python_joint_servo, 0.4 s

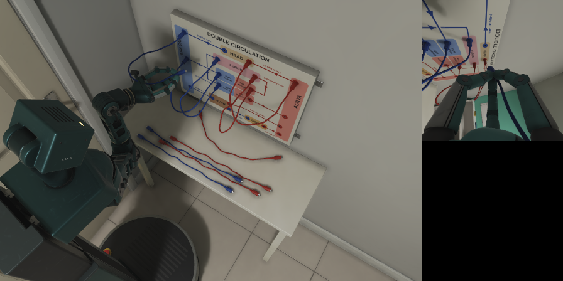R joints -47 35 141 -52 -109 36, 500 125 422, 87 -45 22, -40 -36 84, 4, tips 0 -8 152, 9 5 153, -11 6 153. Torso joints 515. Base. Camera 30 -455 1262, 37 33 -87, 64 -76 -2
arm.servo_j([-0.814, 0.616, 2.457, -0.912, -1.910, 0.620])
arm.gripper.move(0.004)
arm.move_thumb(0.000, -0.008, 0.152)
arm.move_index(0.009, 0.005, 0.153)
arm.move_middle(-0.011, 0.006, 0.153)
torso.move(0.515)
base.move(0.000, 0.000, 0.000)

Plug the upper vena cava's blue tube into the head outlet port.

arm.servo_j([-0.553, 0.740, 2.470, -0.717, -1.910, 0.190])
arm.gripper.move(0.000)
arm.move_thumb(0.000, -0.003, 0.150)
arm.move_index(0.001, 0.001, 0.148)
arm.move_middle(-0.003, 0.002, 0.149)
